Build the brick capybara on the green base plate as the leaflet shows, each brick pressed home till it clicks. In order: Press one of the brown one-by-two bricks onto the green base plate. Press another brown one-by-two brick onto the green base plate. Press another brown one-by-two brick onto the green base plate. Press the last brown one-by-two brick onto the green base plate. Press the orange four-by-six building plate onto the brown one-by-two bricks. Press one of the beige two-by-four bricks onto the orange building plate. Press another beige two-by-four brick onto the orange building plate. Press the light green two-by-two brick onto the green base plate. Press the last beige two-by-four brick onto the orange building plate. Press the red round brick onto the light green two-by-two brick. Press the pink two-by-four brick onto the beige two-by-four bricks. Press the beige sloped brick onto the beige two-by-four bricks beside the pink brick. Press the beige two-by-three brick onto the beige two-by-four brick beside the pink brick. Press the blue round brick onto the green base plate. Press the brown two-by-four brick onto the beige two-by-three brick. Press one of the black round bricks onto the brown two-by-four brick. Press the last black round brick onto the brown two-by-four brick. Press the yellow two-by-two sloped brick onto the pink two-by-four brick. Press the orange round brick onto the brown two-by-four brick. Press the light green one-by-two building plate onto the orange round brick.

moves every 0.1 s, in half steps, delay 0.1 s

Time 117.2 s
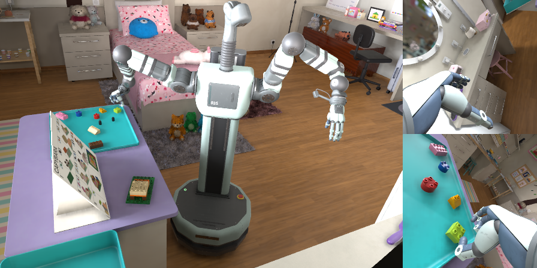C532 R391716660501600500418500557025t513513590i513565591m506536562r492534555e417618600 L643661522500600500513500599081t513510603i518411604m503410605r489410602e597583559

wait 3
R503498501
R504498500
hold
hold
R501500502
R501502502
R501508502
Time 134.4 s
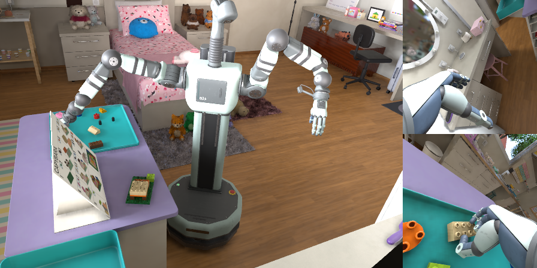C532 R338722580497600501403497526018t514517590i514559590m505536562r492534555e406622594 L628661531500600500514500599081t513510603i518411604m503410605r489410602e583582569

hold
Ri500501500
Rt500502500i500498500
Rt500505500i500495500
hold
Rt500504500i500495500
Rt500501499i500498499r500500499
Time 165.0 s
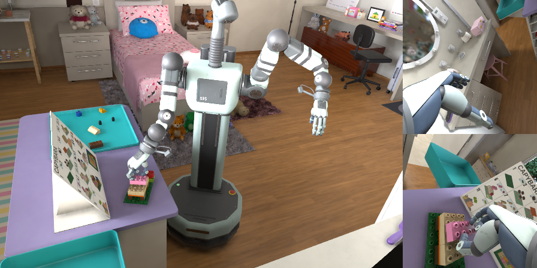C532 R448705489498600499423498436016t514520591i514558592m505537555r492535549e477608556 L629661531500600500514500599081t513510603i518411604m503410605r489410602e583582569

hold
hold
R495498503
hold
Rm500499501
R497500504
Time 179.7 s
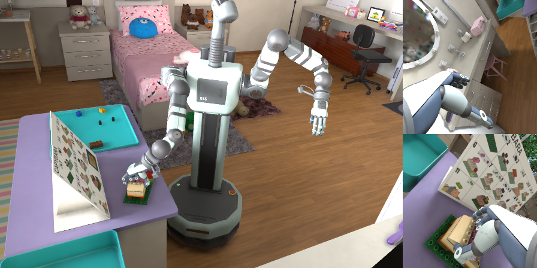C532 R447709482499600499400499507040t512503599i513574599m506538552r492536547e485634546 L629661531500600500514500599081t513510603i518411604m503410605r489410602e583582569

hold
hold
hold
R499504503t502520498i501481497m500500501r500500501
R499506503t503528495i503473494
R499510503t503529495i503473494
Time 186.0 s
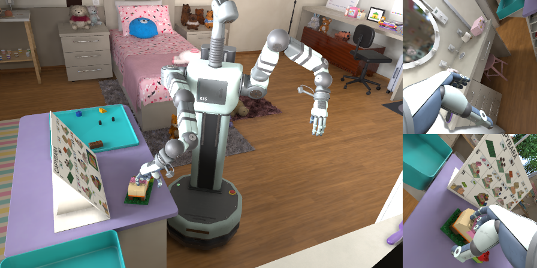C532 R459706479500600500400500508046t512499602i513580603m506536562r492534556e490644546 L629661531500600500514500599081t513510603i518411604m503411605r489410602e583582569

R497520504500500496500
R498526505
R496532506502500495500
R496534506i501499501
R496536506i502498501
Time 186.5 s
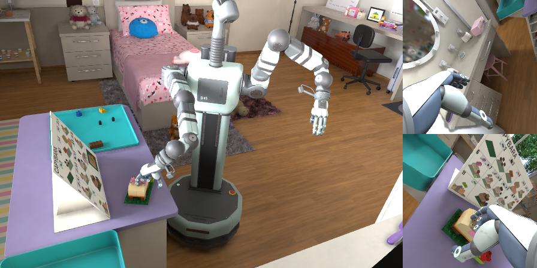C532 R459707479499600498400499508047t512499602i511581602m506536562r492534556e490646546 L629661532500600500514500599081t513510603i518411604m503410605r489410602e583582569

hold
R496534506i502498502
R496524506
R498512505505500491500
R498502505504500494500i502498502
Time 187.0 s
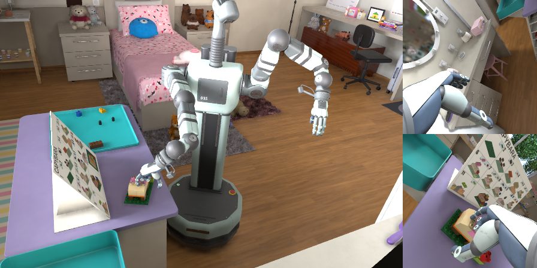C532 R459707479498600499400498508046t512499602i512580603m506536562r492534556e490646546 L629661531500600500514500599081t513510603i518411604m503410605r489410602e583582569

R498492505
R497484504500500496500e496498497
R499478503499500498500i500500499e499500498
R500484504i499501499
hold
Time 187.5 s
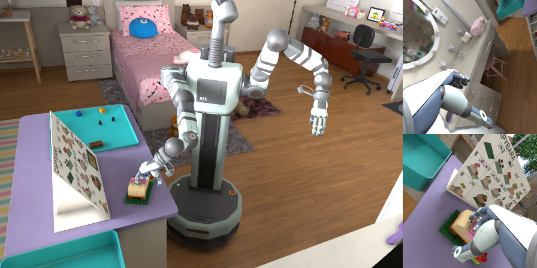C532 R459703479500600500400499508045t512499602i514578604m506536562r492534556e490644546 L629661531500600500515500599081t513510603i518411604m503410605r489410602e583582569

hold
hold
R498508505
R498516505
R497516504
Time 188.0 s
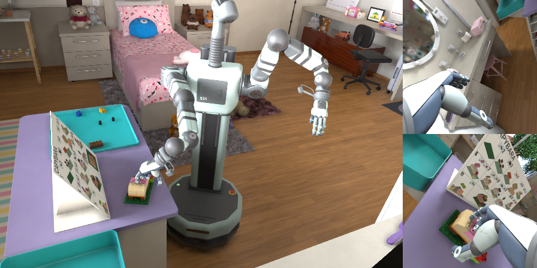C532 R459704479500600500400500508046t512499602i513579603m506536562r492534556e490644546 L629661531500600500514500599081t513510603i518411604m503410605r489410602e583582569

R497514504499500498500
R498516505
R498522505499500498500i500501500
R498528505500500496500
R496534506
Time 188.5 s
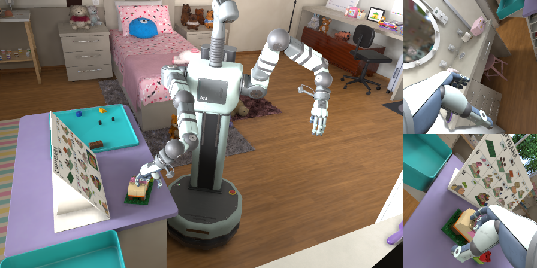C532 R459706479499600498400499508046t512499602i512580603m506536562r492534556e489646546 L629661532500600500514500599081t513510603i518411604m503410605r489410602e583582569

R496536506504500494500
R496538506505500491500
hold
R496536506
R497524508505500491500i502500502
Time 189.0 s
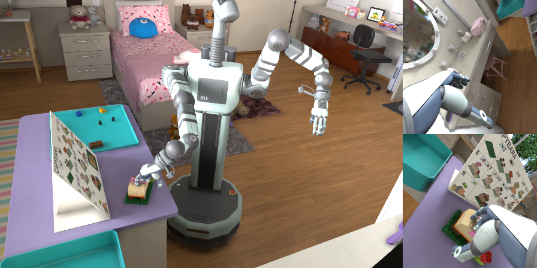C532 R459707479498600498400498507046t512499602i512580602m506536562r492534556e489647546 L629661532500600500514500599081t513510603i518411604m503410605r489410602e583582569

R497512508504500494500
R498502505
R498492505502502495500
R498484505
R499476503
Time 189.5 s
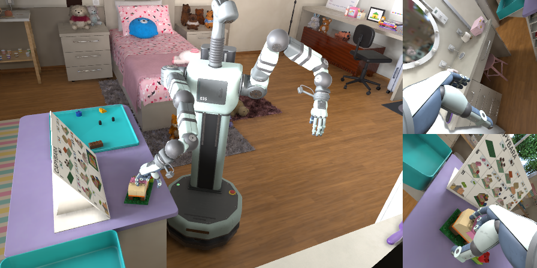C532 R459706479499600500400499508046t512499602i513580604m506536562r492534556e490645546 L629661531500600500515500599081t513510603i518411604m503410605r489410602e583582569

R500482504i499500500
Ri499500499
hold
hold
R497486504t501501498i500499498e499512498
R494474507t500505494i500495494e499502498
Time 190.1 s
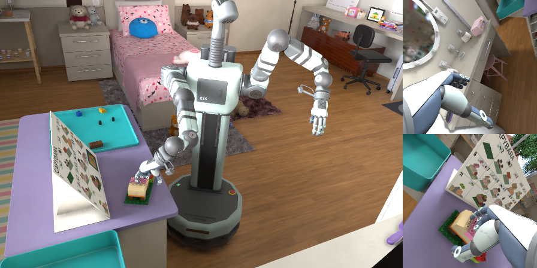C532 R459703479500600500400500508046t512499602i513580603m506536562r492534556e490643546 L629661531500600500514500599081t513510603i518411604m503410605r489410602e583582569

R478470528500502500500t500508490i500492490e487458502
R458472551501504502500t500510490i500491491e466408507
R447480570501508502500t501507496i500497497e442392512
R442492578500512500500t500505500i500495500m500501499r500500499e426408517
R435500586500516500500t500501499i500499499m500501500r500501500e427422524
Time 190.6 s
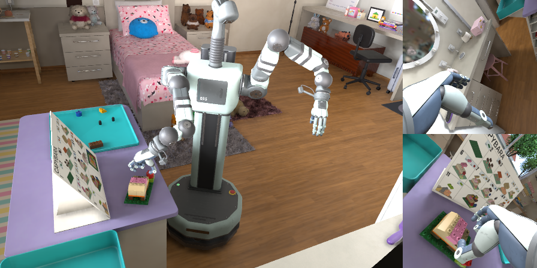C532 R452696488500600500401500512030t513510592i513569593m506536562r492534556e482626548 L629661531500600500514500599081t513510603i518411604m503410605r489410602e583582569

R427504597500520500500t500502498i500498498r500501500e425434529
R420504607502524499500i500499498r500500501
R418506608502526499500t500502499i500497499
R418506608500528500500t500508499i501491498m500500499r500500498
R417504606500526500500t500501500i500498500m500500501r500500499
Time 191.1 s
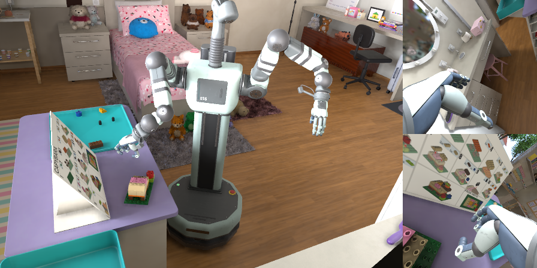C532 R432697515500600499405500531026t513513591i513566591m506537562r492534556e458608557 L629661531500600500514500599081t513510603i518411604m503410605r489410602e583582569

R417504606503526501500t500498500i500502501
R417504606503526501500r500500501
R414504603500526500500t500498500
R411504602500526500500e444488551
R410506600500526500500e453492549
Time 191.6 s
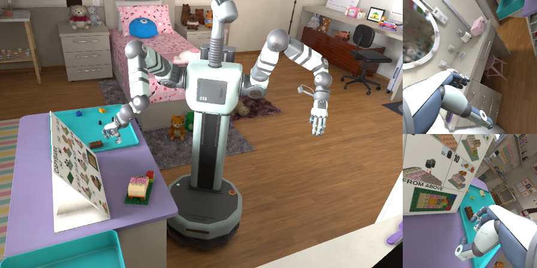C532 R409699544500600500416500554025t513514590i514565592m506537563r492534555e436603571 L629661531500600500514500599081t513510603i518411604m503410605r489410602e583582569

R410504596501526502500e447502552
R407504593501526502500
R403504588500526500500
R399506586500526500500
R396506580501526502500
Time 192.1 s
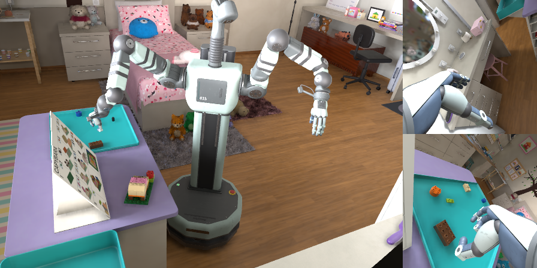C532 R383701570501600500432501574025t513513590i514565592m506537563r492534555e421603587 L629661531500600500514500599081t513510603i518411604m503410605r489410602e583582569

R394506575501526502500
R390508568500526500500
R387508560500526500500
R383510558501526502500
R390514552499524503500
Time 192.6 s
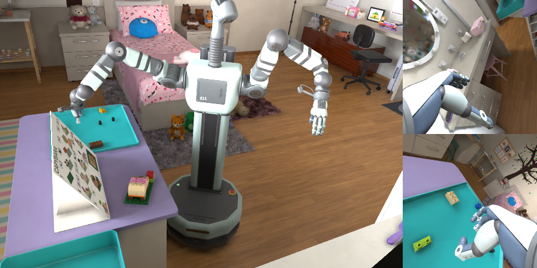C532 R353704590501600500453500588025t513513590i514565592m506537563r492534555e411614592 L629661531500600500514500599081t513510603i518411604m503410605r489410602e583582569

R400522545499518503500e477604471
R416528538499512503500e482606482
R441536526e484594499
R466540516498502501500
R486530507
